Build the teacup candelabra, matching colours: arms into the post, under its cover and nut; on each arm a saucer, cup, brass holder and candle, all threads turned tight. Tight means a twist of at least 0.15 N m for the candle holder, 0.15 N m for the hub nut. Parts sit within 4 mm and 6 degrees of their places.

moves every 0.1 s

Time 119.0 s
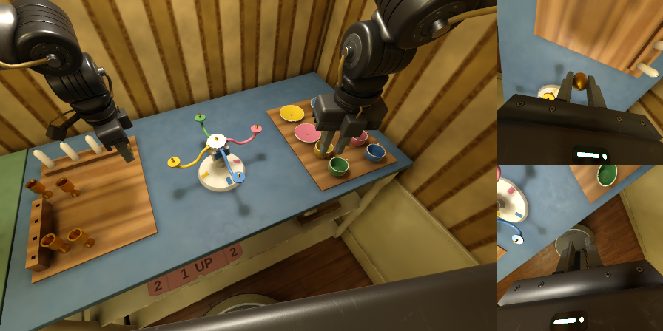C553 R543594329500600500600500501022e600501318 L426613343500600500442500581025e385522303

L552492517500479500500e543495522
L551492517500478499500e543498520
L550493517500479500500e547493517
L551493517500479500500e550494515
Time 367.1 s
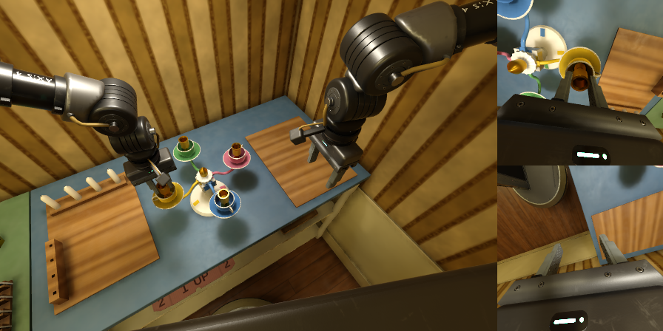C553 R543614329500600500462500592070e599521328 L438643336501600500412501453030e397533312

L500499500500499501509
L500500500500500500500
hold
L499500500500496500500
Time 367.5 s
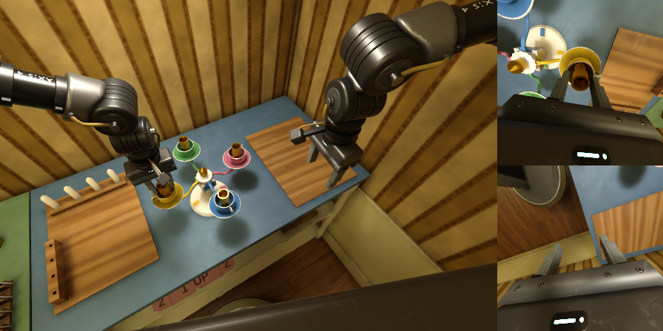C553 R543614329500600500462500592070e598521328 L438643336500600500412500453039e397533312

L500500500500478500500
L500500499500458500500
L500500499499447500500
L500500500500445500500
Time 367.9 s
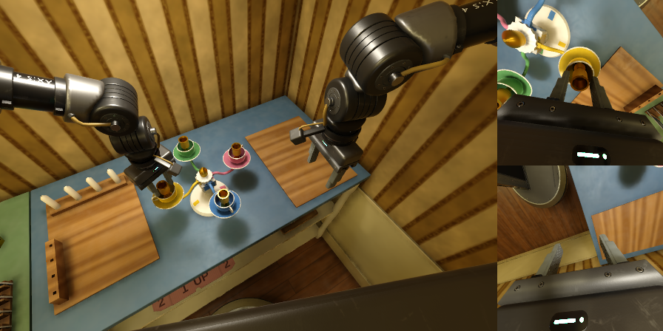C553 R543614329500600500462500592070e598521329 L438643336500600500446500416039e395536312

L500500500500445500500
L500500500500445500500
L500500500500445500500
L500500499500445500500e497507499
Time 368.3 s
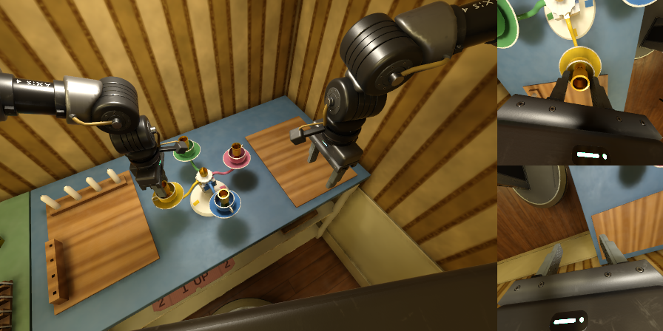C553 R543614329500600500462500592070e599521328 L438643336500600500523500403039e392541311

L500500500500445500500
L500500500500445500500
L500500500500445500500
L500500500500446500500
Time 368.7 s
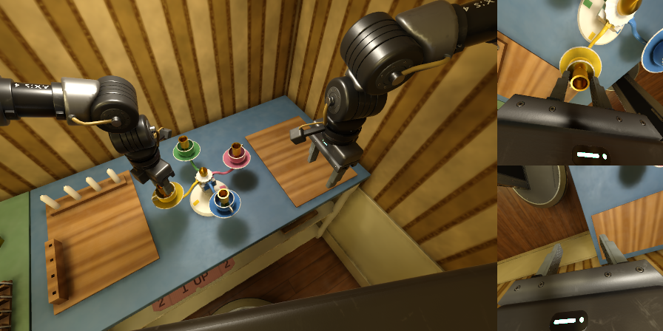C553 R543614329500600500462500592070e599520328 L438642336500600500587500450039e391544311

L500500500500446500500
L500500500500446500500e497506499
L500500500500445500500
L500500500500445500500
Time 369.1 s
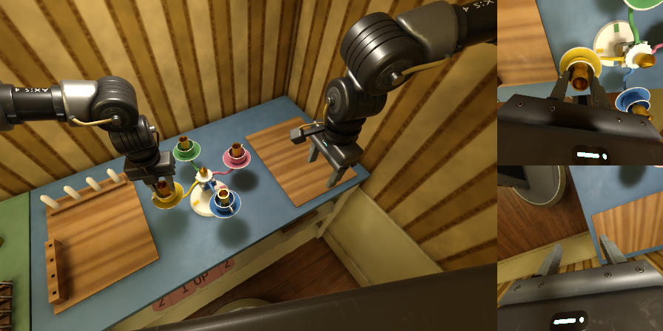C553 R543614329500600500462500592070e599520328 L438642336500600500596500528039e389548310

L500500500500446500500e499502500
L500500499500449500486e501496500
L500499500500467500500
L500500499500488500500
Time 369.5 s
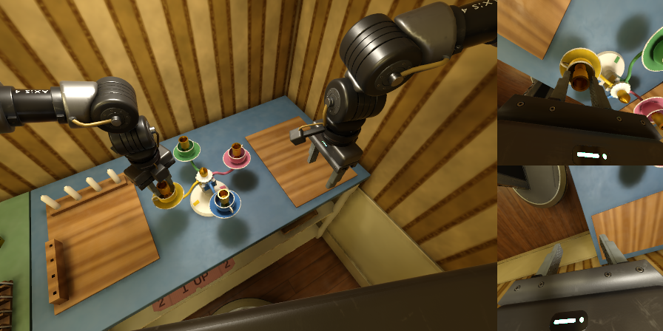C553 R543615329500600500462500592070e599521329 L438643336500600500558500581031e389548310

hold
L500500499500503500500
L500499499500520500492
L500498499500539500500
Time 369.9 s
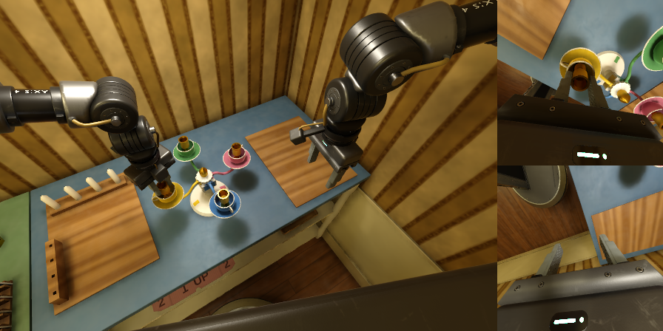C553 R543614329500600500462500592070e599521328 L438643336500600500566500575030e389548310

L500497499500549500500e503488501
L500497499500551500500
L500496499500551500500
L500496499500551500500
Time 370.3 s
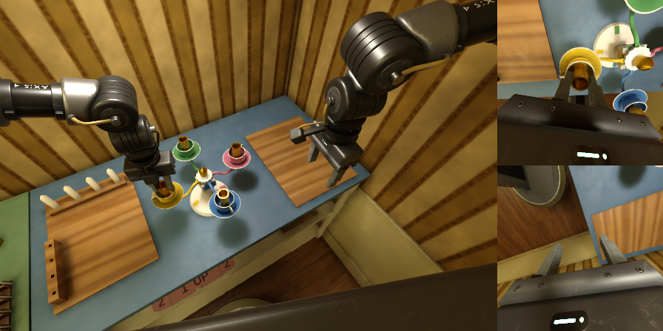C553 R543614329500600500462500592070e599520328 L438642336500600500599500512030e391544310

L500496499500550500500
L500496499501550500500e504486501
L499497498501551500500
L499497498500551500500
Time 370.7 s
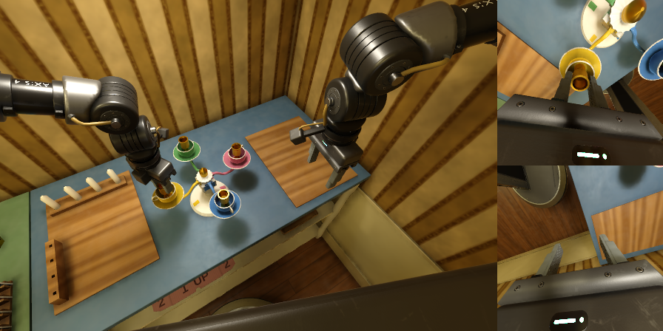C553 R543615329500600500462500592070e599521328 L438642335500600500582500443030e392540311

L499496498500551500500
L500496499500548500500
L501498499500531500500
L501498500
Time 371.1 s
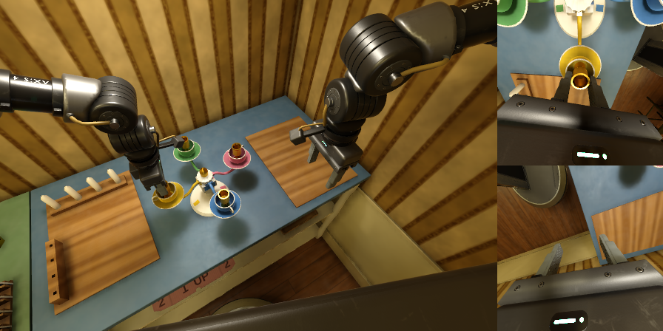C553 R543615329500600500462500592070e599521328 L438642335500600500534500406031e394537311

hold
hold
L501499499500501500512
hold
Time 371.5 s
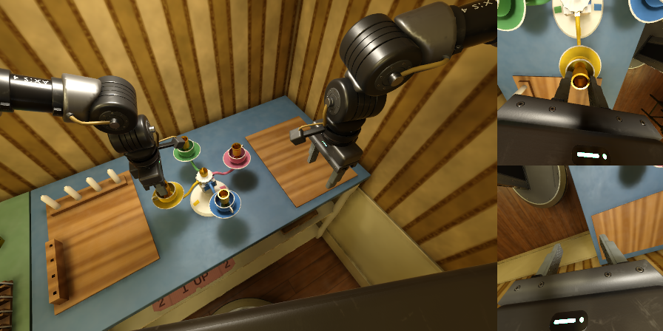C553 R543615329500600500462500592070e599521328 L438642335500600500533500405030e394537311

hold
L500499500
L500497500
L500484500500498500500
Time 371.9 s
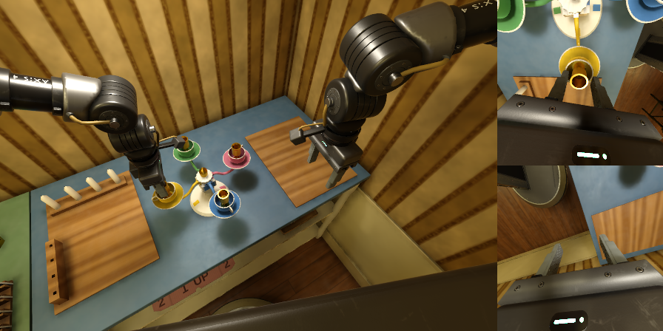C553 R543615329500600500462500592070e598521329 L438641335500600500532500405042e393537311

L496471500500495500500
L481473499500486500497
L462484497500477500500e471488481
L452493497500473500500
